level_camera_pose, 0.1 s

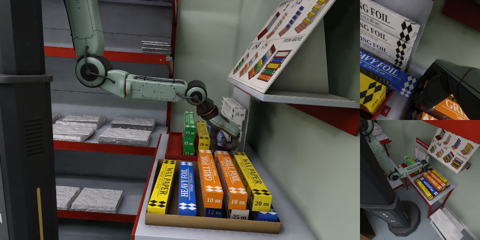R 187 337 910, 1 98 22, 100 0 -1, 8, tips 20 37 148, 21 75 150, 8 53 89, -14 49 80. Base. Camera 1210, 2 25 97, 100 -7 0
R547584478501598522600500499008t500500500i500500500m500500500r500500500 B500500500

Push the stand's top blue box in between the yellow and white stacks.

R547584478501598522600500499003t501506499i501494499m500500499r500500498
